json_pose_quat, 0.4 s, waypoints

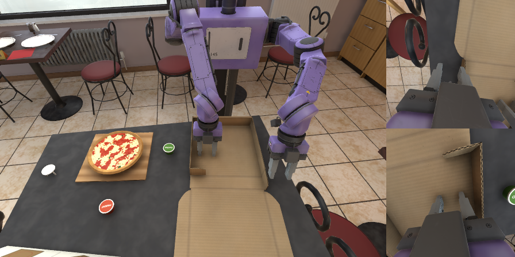R 611 -99 867, 14 0 -99, -1 -100 0, 40. L 726 123 910, 29 -1 -96, -6 -100 0, 40. Base. Camera 1059 -121 1455, -69 -4 -72, -3 100 -3
{"right": {"position": [0.611, -0.099, 0.867], "rotation": [0.001, 0.998, -0.007, 0.068], "gripper": 0.040}, "left": {"position": [0.726, 0.123, 0.910], "rotation": [0.003, 0.989, -0.028, 0.145], "gripper": 0.040}, "base": [0.000, 0.000, 0.000]}

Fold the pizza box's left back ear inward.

{"right": {"position": [0.610, -0.099, 0.861], "rotation": [0.002, 0.998, -0.006, 0.066]}, "left": {"position": [0.713, 0.083, 0.877], "rotation": [0.002, 0.988, -0.013, 0.155]}}
